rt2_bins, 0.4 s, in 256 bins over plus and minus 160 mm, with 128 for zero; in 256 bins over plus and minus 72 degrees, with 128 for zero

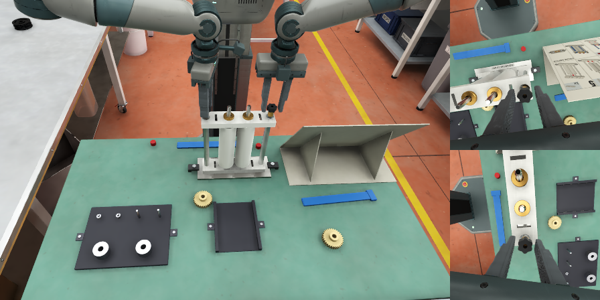R 445 -102 1052, 0 0 -100, 97 -23 0, 40. L 445 97 1053, 0 0 -100, 2 100 0, 40. Base. Camera 1111 -111 1602, -67 7 -74, 7 100 4

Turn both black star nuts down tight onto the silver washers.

0 128 128 128 128 128 209 175 128 128 128 128 128 169 175 128 128 128
